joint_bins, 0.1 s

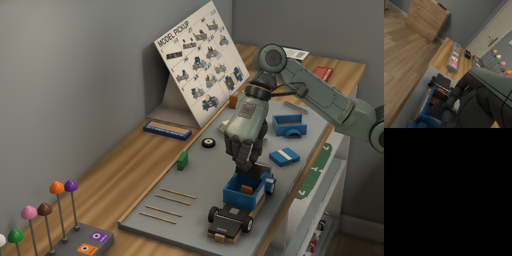R joints -24 11 114 35 -106 -53, 434 291 119, 0 0 -100, -4 100 0, 1, tips 22 40 129, 24 67 131, 8 54 75, -13 52 67. Torso joints 683. Camera -189 1365 937, 51 -70 -50, -81 -59 -2

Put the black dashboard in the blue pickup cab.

129 133 120 132 123 132 0 128 128 128 128 128 128 128 128 128 128 128 128 128
